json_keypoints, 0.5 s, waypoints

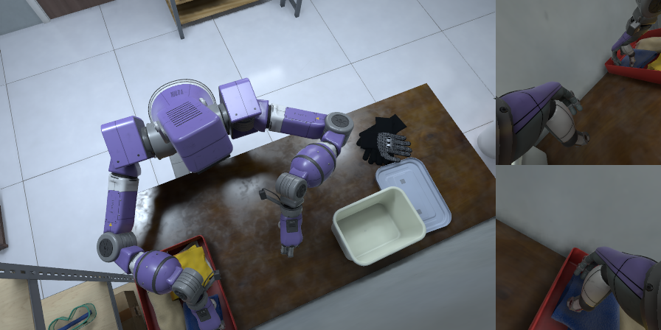R 657 -97 36, 2 9 -100, 100 1 2, 46, tips 15 16 125, 24 77 126, 6 78 125, -10 40 66. L 518 185 143, 10 -3 -99, -96 25 -11, 44, tips 15 -17 124, 24 -76 125, 7 -76 125, -10 -40 66. Base. Camera 611 31 1200, -33 11 -94, 33 94 0
{"right": {"points": [654.7, -107.7, 155.3, 624.4, -97.9, 35.0, 690.5, -97.0, 36.6], "thumb": [14.6, 16.4, 124.7], "index": [23.9, 77.4, 125.6], "middle": [6.3, 77.6, 125.0], "ring": [-10.1, 40.0, 65.9]}, "left": {"points": [506.3, 188.7, 262.5, 487.8, 193.4, 139.8, 549.2, 177.4, 146.5], "thumb": [14.8, -17.4, 124.0], "index": [23.5, -76.0, 125.0], "middle": [6.6, -76.3, 125.3], "ring": [-9.9, -40.1, 66.1]}, "base": [0.0, 0.0, 0.000]}

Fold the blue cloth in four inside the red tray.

{"right": {"points": [655.3, -100.6, 156.1, 625.2, -90.8, 35.7, 691.3, -89.9, 37.4], "thumb": [14.4, 16.4, 124.2], "index": [23.9, 77.6, 125.6], "middle": [6.3, 77.7, 124.9], "ring": [-9.9, 39.8, 65.9]}, "left": {"points": [506.3, 188.7, 262.5, 487.7, 193.4, 139.8, 549.3, 177.3, 146.5], "thumb": [14.8, -17.5, 124.0], "index": [23.5, -76.2, 125.0], "middle": [6.6, -76.4, 125.2], "ring": [-9.9, -40.1, 66.2]}, "base": [-0.2, -0.1, 0.000]}
